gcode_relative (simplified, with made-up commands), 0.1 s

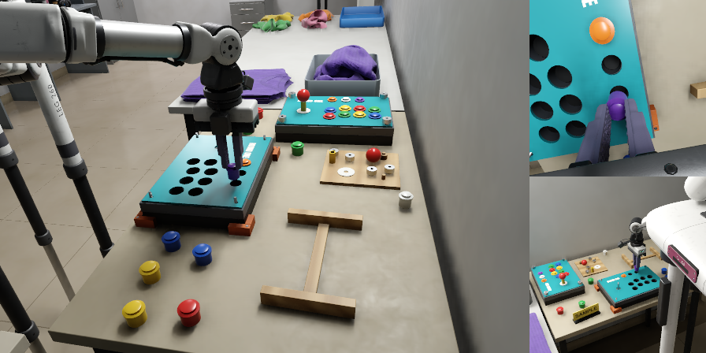R 685 46 104, 0 -1 -100, 99 15 0, 17. Base. Camera 1004 -554 480, -33 78 -52, 93 35 -7

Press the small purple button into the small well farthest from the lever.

G91 G1 X1.0 Y0.3 Z-3.3 A0.0 B0.0 C0.0 S0.0
